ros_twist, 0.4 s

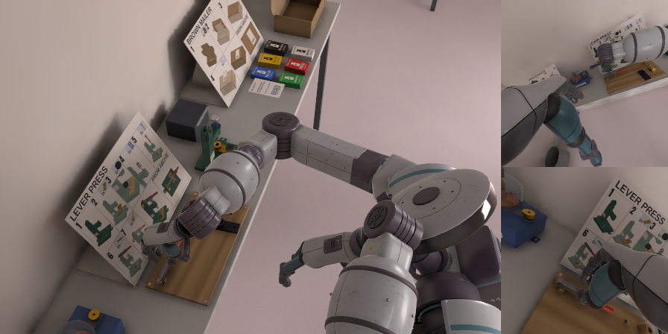R 801 -113 59, 1 -1 -100, 96 -28 1, 21, tips 22 38 153, 30 79 154, 6 79 154. L 391 87 346, 0 0 -100, -100 0 0, 119, tips 21 14 152, 30 -130 154, 6 -130 154. Base. Camera 497 734 1460, 4 -65 -76, -100 -6 -1

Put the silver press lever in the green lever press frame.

right_twist: {linear: {x: -0.005, y: 0.001, z: -0.007}, angular: {x: 0.00, y: 0.00, z: 0.00}}
right_gripper: {position: 0.022}
right_thumb: {thumb_x: 0.000, thumb_y: 0.000, thumb_z: 0.000}
right_index: {index_x: 0.000, index_y: 0.000, index_z: 0.000}
right_middle: {middle_x: 0.000, middle_y: 0.000, middle_z: 0.000}
left_twist: {linear: {x: 0.000, y: 0.000, z: 0.000}, angular: {x: 0.00, y: 0.00, z: 0.00}}
left_gripper: {position: 0.119}
left_thumb: {thumb_x: 0.000, thumb_y: 0.000, thumb_z: 0.000}
left_index: {index_x: 0.000, index_y: 0.000, index_z: 0.000}
left_middle: {middle_x: 0.000, middle_y: 0.000, middle_z: 0.000}
cmd_vel: {linear: {x: 0.000, y: 0.000}, angular: {z: 0.000}}
